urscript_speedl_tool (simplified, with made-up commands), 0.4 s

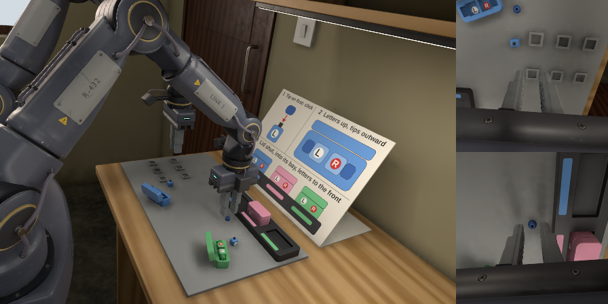R 68 491 703, 0 100 0, 83 0 56, 20. L -91 416 868, 0 100 0, -48 0 88, 19. Base. Camera 531, 6 43 90, 99 -13 0

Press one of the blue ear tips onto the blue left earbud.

right: speedl(in_tool([-0.001, 0.000, 0.035, 0.00, 0.00, 0.00]), a=5)
right: rq_move(209)
left: speedl(in_tool([0.000, 0.000, 0.000, 0.00, 0.00, 0.00]), a=5)
left: rq_move(211)
set_base([0.000, 0.000, 0.000])
